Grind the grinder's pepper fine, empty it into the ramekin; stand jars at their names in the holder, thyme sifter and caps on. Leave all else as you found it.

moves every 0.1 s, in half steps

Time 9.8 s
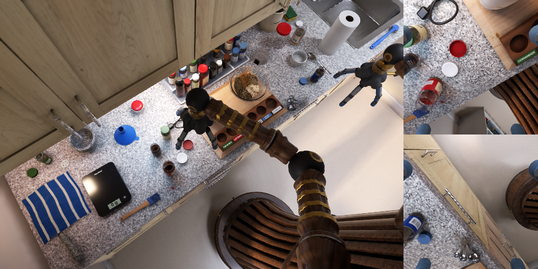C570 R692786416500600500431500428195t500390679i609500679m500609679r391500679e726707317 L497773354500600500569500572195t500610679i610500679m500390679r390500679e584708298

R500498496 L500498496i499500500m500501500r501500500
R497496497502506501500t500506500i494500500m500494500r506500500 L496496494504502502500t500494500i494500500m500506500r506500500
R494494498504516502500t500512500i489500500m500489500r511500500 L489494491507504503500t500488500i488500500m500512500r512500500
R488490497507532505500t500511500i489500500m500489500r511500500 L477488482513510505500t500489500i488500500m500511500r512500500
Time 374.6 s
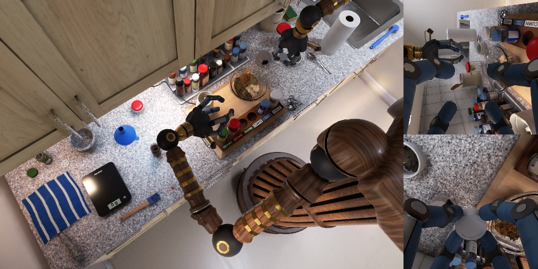C570 R602775452496600506407498464037t500472678i529500678m501529678r471500678e695665481 L523755369578526557533560427067t500544678i543500679m500457679r456500679e525750242

R444472433496452494500e417492495 L447484466462486436500
R449472437493454495500 L450482470464490441500
R453474443493460495500 L459484474466496446500e479478504
R465480459494470498500 L469488480474498459500e482478506
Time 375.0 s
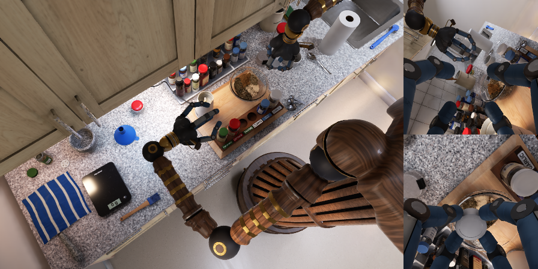C570 R589769438499600502424501435037t500472678i529500678m501529678r471500678e678663480 L511751362581506559557517420067t500544678i543500679m500457679r456500679e522745241

R479488474496480498500 L482492486485498474500e490488504
R493492486498490499500t501515492i483500492m499479489r518501491 L494494493493498486500
hold
R505498498499500502500
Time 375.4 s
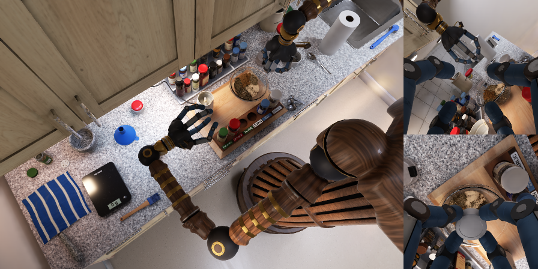C570 R586767434500600500431501428037t500472678i529500678m501529678r471500678e674663479 L508750360580500559559503420067t500544678i543500679m500457679r456500679e522744241

R504500500
hold
hold
hold
R506502502 L506498501
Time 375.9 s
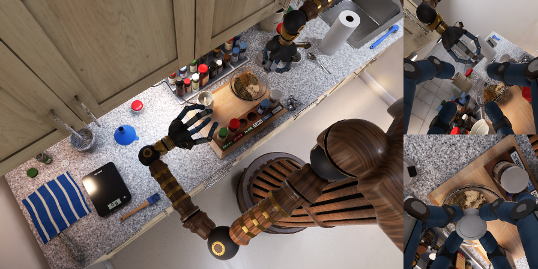C570 R586767434500600500431500428037t500472678i529500678m501529678r471500678e674663480 L508750360580500559559503420067t500544678i543500679m500457679r456500679e522744241

L508498501
hold
hold
hold
hold
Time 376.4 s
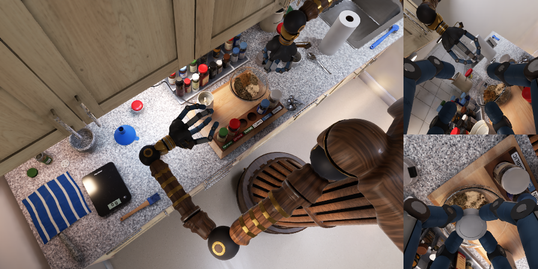C570 R586768435500600500431500428037t500472678i529500678m501529678r471500678e675664480 L509750360580500559559503420067t500544678i543500679m500457679r456500679e522744241

B500503500
B500508500
B500515500
B500522500
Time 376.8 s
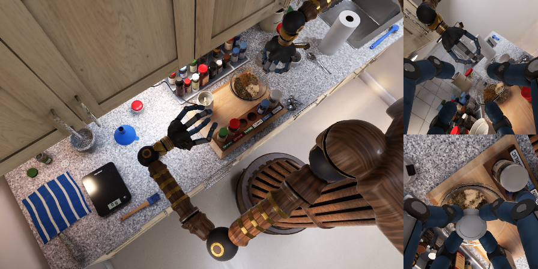C570 R584768433500600500431500428037t500472678i529500678m501529678r471500678e672664478 L507750359580500559559503420067t500544678i543500679m500457679r456500679e519744239

B500529500
B500535500
B499540501
B499544501
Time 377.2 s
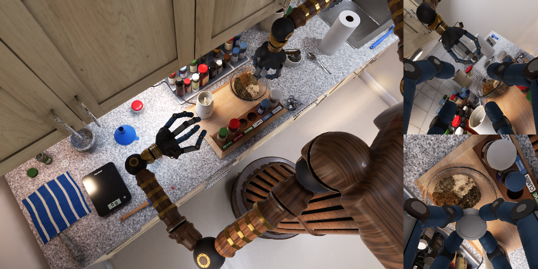C570 R572768424500600500431500428037t500472678i529500678m501529678r471500678e660664469 L494750350580500559559503420067t500544678i543500679m500457679r456500679e507744230

L503498499 B500548501
B500552500
B500554500
Rt501515493m498478489r517501492 B500556501
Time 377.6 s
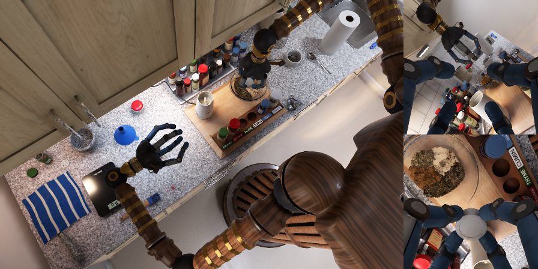C570 R556768413500600500431500428037t500472678i529500678m501529678r471500678e642664456 L479750338580500560559503420067t500544678i543500679m500457679r456500679e490744217

Rt501515493 B500558501
Rt501515493i484500493 B499559501
Rt501515493m499478489 B499558500
R504498500t501515493 B499557501
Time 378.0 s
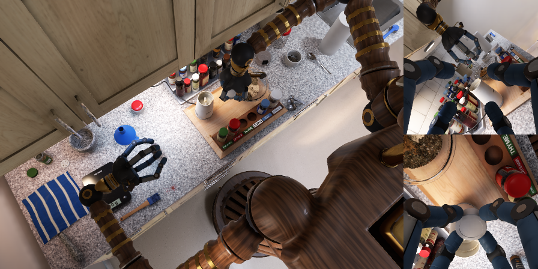C570 R533768395500600500431500427037t500472678i529500678m500529678r471500678e622664441 L456751321580500560560503420067t500544678i543500679m500457679r456500679e470744201

Rt501515492 B500556501
Rt501515492 B500553501
Rt501515492 B500549500
Rt501515492 B500545500
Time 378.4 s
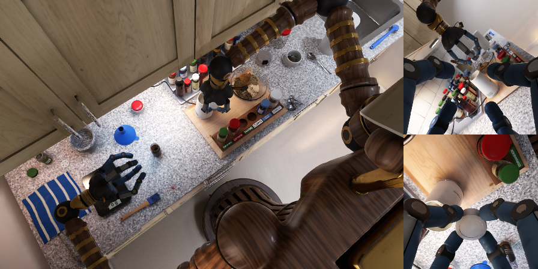C570 R514768381500600500431500427037t500472678i529500678m500529678r471500678e603664427 L437751306580500560560503420067t500544678i543500679m500457679r456500679e451744187

Rt501515492 B500541501
Rt501515492 B499536501
Rt501515492 B499531500
Rt501515492 B500525500
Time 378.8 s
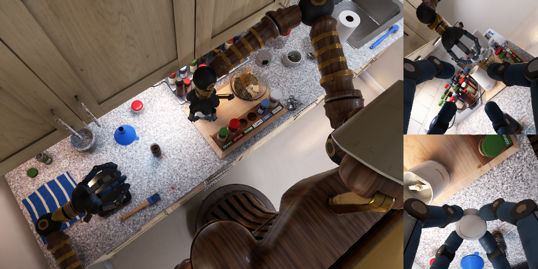C570 R501768371500600500432500427037t500472678i529501678m500529678r471500678e590664417 L424751296580500560560503420067t500544678i543500679m500457679r456500679e438744177

Rt501515492 B500518500
Rt501515492m499477488 B500511500
Rt501515492
Rt501515492
